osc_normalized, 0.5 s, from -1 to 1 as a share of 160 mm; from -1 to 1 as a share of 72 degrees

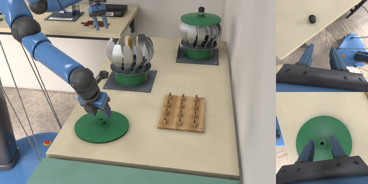R 501 -511 63, 19 46 -87, 92 -39 0, 46. L 461 325 102, 25 -44 -86, -87 -50 1, 46. Base. Camera 604 -1564 750, 3 87 -50, 100 -4 -1

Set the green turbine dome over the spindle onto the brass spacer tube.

[-0.006, 0.030, -0.084, 0.000, 0.000, 0.000, 0.01, 0.000, 0.000, 0.000, 0.000, 0.000, 0.000, 0.03, 0.000, 0.000, 0.000]
